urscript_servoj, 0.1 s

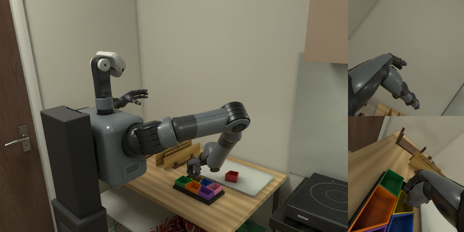R joints 94 62 -133 112 12 11 59, 466 -84 42, 2 6 -100, 16 99 6, 0, tips 17 38 124, 24 56 124, 6 53 125, -14 43 56. L joints -1 22 35 132 81 -54 42, 520 341 388, 49 -87 -8, -84 -44 -32, 96, tips 17 13 122, 29 -106 123, 6 -107 125, -18 -107 121. Torso joints 659. Base. Camera -517 -899 795, 69 66 -31, 68 -73 -3
servoj([1.6337, 1.0867, -2.3205, 1.9477, 0.2085, 0.1979, 1.0343]) # right
rq_move(254) # right
set_thumb([0.017, 0.038, 0.124]) # right
set_index([0.024, 0.056, 0.124]) # right
set_middle([0.006, 0.053, 0.125]) # right
set_ring([-0.014, 0.043, 0.056]) # right
servoj([-0.0188, 0.3847, 0.6183, 2.3006, 1.4071, -0.9423, 0.7384]) # left
rq_move(0) # left
set_thumb([0.017, 0.013, 0.122]) # left
set_index([0.029, -0.106, 0.123]) # left
set_middle([0.006, -0.107, 0.125]) # left
set_ring([-0.018, -0.107, 0.121]) # left
set_torso([0.659])
set_base([0.000, 0.000, 0.0000])

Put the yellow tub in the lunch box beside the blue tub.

servoj([1.6318, 1.0862, -2.3195, 1.9473, 0.2084, 0.1970, 1.0335]) # right
rq_move(246) # right
set_thumb([0.017, 0.036, 0.124]) # right
set_index([0.024, 0.058, 0.124]) # right
set_middle([0.006, 0.055, 0.125]) # right
set_ring([-0.013, 0.042, 0.056]) # right
set_base([0.000, 0.000, 0.0004])
